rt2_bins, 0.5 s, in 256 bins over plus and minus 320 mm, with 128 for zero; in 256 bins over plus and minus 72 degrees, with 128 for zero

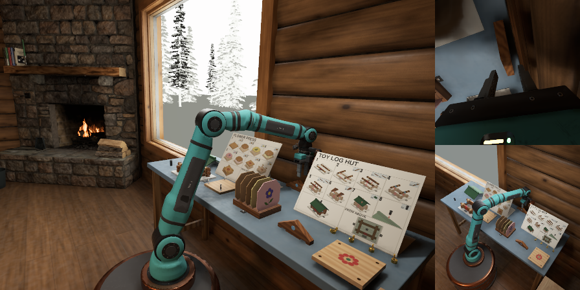R 764 -249 103, 0 1 -100, 99 -13 0, 44. Base. Camera -448 -938 540, 63 74 -21, 76 -64 3

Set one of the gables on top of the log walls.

0 128 128 110 128 128 128 153 128 128 128
